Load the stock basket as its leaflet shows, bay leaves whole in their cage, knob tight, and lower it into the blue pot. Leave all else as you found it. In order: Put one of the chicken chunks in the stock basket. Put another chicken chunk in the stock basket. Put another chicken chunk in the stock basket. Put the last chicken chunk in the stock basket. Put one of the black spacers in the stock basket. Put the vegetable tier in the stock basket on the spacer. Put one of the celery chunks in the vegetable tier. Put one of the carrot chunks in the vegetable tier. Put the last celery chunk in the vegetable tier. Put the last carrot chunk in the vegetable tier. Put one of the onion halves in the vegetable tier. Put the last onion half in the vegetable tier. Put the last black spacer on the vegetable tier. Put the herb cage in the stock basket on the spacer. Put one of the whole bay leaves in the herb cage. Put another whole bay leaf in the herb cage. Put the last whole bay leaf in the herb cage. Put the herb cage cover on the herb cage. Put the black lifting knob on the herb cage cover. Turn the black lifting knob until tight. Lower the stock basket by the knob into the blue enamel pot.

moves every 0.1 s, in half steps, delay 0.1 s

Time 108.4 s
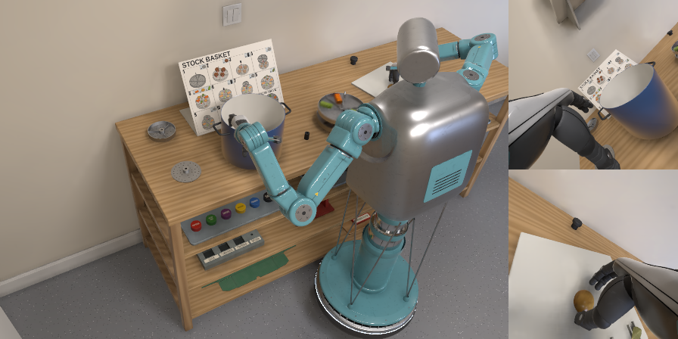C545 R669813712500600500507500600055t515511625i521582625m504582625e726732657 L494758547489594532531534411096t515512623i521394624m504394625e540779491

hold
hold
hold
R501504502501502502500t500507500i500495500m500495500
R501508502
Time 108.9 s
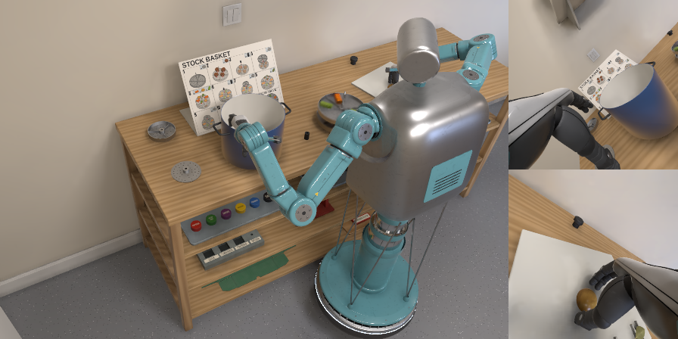C545 R669814712500600500507500600055t515511625i521582625m504582625e725732657 L494758547489594532531534411096t515512623i521394624m504394625e540779491

R503506500t500506500i500495500m500495500
Rt500505500i500495500m500495500
R501504502i500495500m500495500
Rt500505500i500495500m500495500
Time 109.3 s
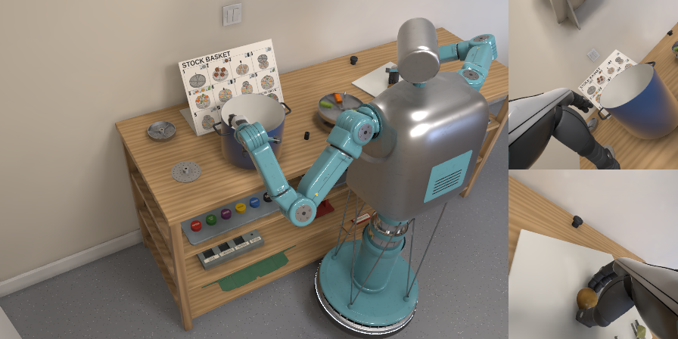C545 R669815712499600500508500600044t515516625i521575626m504575626e725733657 L493758547489594532531534411096t515512623i521394624m504394625e540779491

Ri500495500m500495500
Rt500506500i500494500m500495500
Rt500506500i500494500m500495500
Rt500507500i500494500m500494500
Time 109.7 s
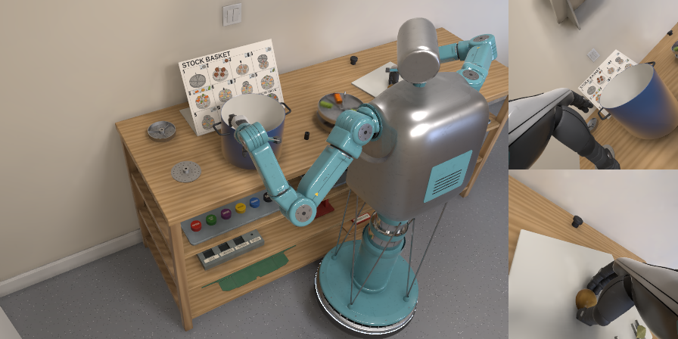C545 R669815712499600500508500600036t515517625i521568626m504569626e725733657 L494758547489594532531534411096t515512623i521394624m504394625e540779491

R498504501t500505499i500498499m500499499
R487504503t500507499i499498499
R473502505
R457502509t502506499m500498499
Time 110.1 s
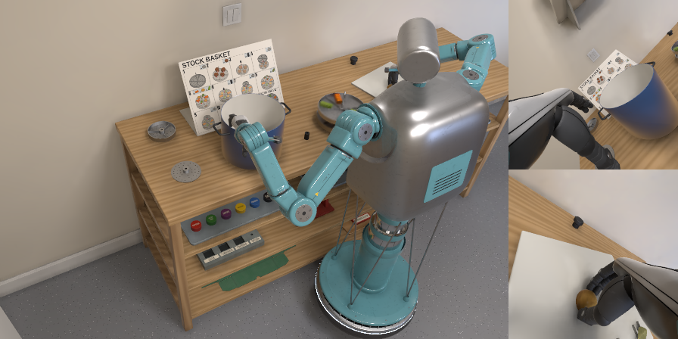C545 R667815712500600500508500600034t514519625i521567625m504569625e725733658 L494758547489594532531534411096t515512623i521394624m504394625e540779491

R444502512
R440500513
R435500514e439498524
R434500513e439498522
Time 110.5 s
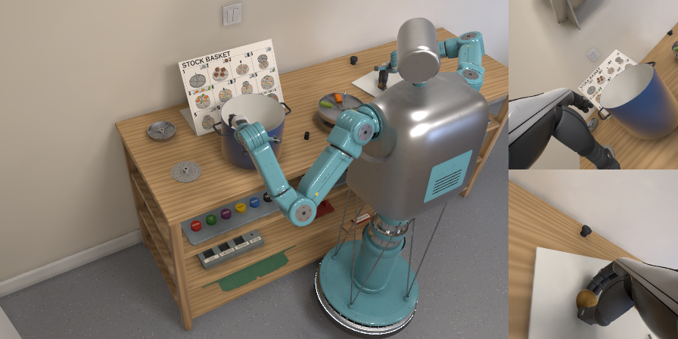C545 R656815715500600500508500600033t515520624i521567625m504569625e715733662 L494758547489594532531534411096t515512623i521394624m504394625e540779491

R434500513e439502519
R435500514e439504516
R435500514
R435500514
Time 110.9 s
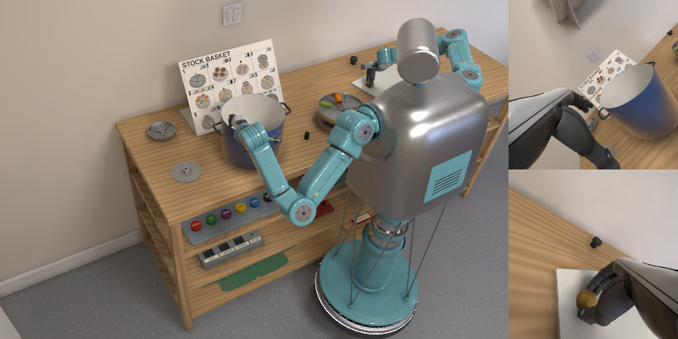C545 R641815717500600500508500600032t515520624i521567625m504569625e702733666 L494758547489594532531534411096t515512623i521394624m504394625e540779491

R437500513
R444500512
R453500510
R464502508
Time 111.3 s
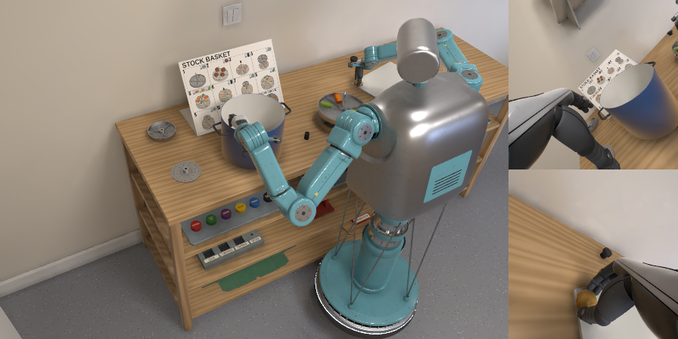C545 R629814720500600500508500600032t515520624i521566625m504569625e689735668 L493758547489594532531534411096t515512623i521394624m504394625e539779491

R474502504
R486500502
hold
hold
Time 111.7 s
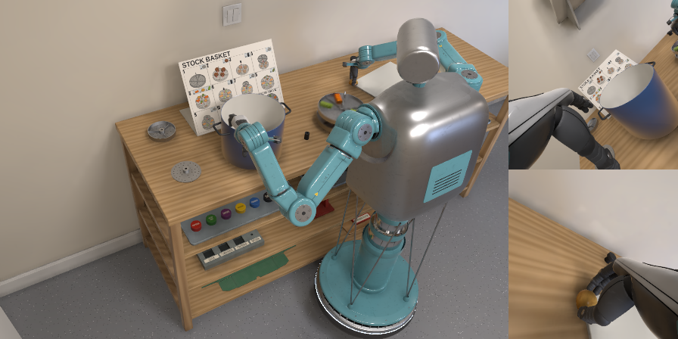C545 R624814721500600500508500600032t515520624i521566625m504568625e684737668 L494758547489594532531534411096t515512623i521394624m504394625e540779491

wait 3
R501502502
hold
R501502502
hold
Rt499504500i501497500m500498500
Rt499503500i500498500
Rt500501500i500499500m500499500
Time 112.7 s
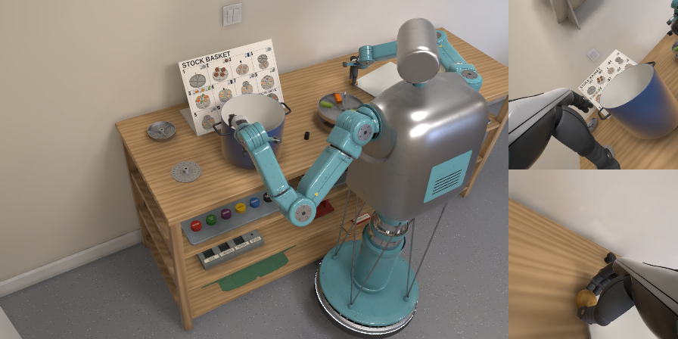C545 R624814721500600500508500600032t515520625i521566626m504568625e684737668 L494758547489594532531534411096t515512623i521394624m504394625e540779491

Rt500499500i499501500m500501500
Ri500502500m500502500
Rt500498500i500503500m500503500
Rt500497500i500503500m500503500
Rt500494500i500508500m500507500
Rt500493500i500511500m500508500
